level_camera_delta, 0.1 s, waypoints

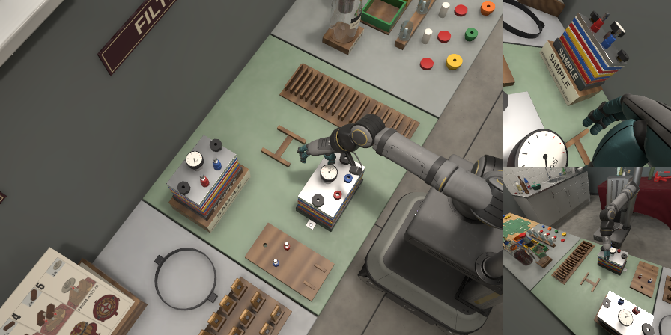R 69 1260 541, 0 100 0, -98 0 22, 55, tips 12 8 104, 18 76 105, 3 76 105. Base. Camera 2215, -8 92 39, 100 8 0

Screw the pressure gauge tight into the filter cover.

R521501477500499500504t501496500i500501500m500501500 B500500500
